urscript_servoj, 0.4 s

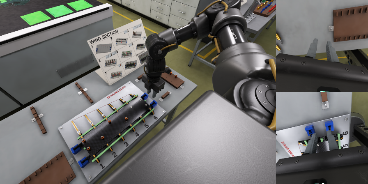R joints 95 57 -120 120 -67 -10 56, 403 -382 937, -1 0 -100, -100 -7 1, 28. L joints 95 72 -111 123 -76 -7 -57, 371 449 973, 0 0 -100, -29 -96 0, 26. Torso joints 831. Base. Camera 108 -46 1519, 48 -39 -79, -63 -78 0
servoj([1.6519, 1.0028, -2.0863, 2.0896, -1.1626, -0.1715, 0.9724]) # right
rq_move(189) # right
servoj([1.6644, 1.2575, -1.9327, 2.1477, -1.3252, -0.1235, -0.9962]) # left
rq_move(195) # left
set_torso([0.831])
set_base([0.000, 0.000, 0.0000])

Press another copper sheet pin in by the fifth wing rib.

servoj([1.6686, 1.1745, -2.0971, 1.8571, -1.1493, -0.0848, 0.5893]) # right
set_base([0.000, 0.000, -0.0002])
